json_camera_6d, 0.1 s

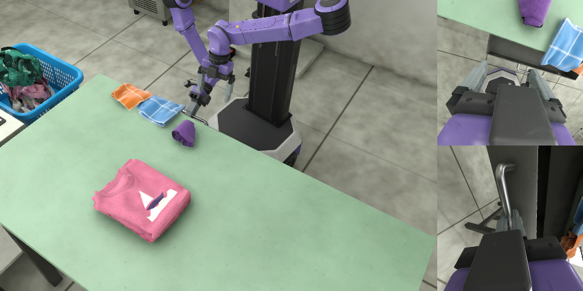R -123 -118 1658, -45 88 -12, -27 -26 -93, 12. L -16 -180 1387, -13 78 61, -89 -36 27, 94. Base. Camera 1835, 0 -65 -76
{"right": {"position": [-0.123, -0.118, 1.658], "rotation": [0.853, 0.386, -0.352, -0.265, -0.262, -0.928], "gripper": 0.012}, "left": {"position": [-0.016, -0.180, 1.387], "rotation": [-0.431, 0.509, -0.745, -0.893, -0.357, 0.273], "gripper": 0.094}, "base": [0.000, 0.000, 0.000]}

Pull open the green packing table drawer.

{"right": {"position": [-0.114, -0.128, 1.669], "rotation": [0.859, 0.386, -0.336, -0.253, -0.250, -0.935], "gripper": 0.008}, "left": {"position": [-0.016, -0.181, 1.387], "rotation": [-0.431, 0.509, -0.745, -0.893, -0.357, 0.273], "gripper": 0.094}, "base": [0.000, 0.000, 0.000]}
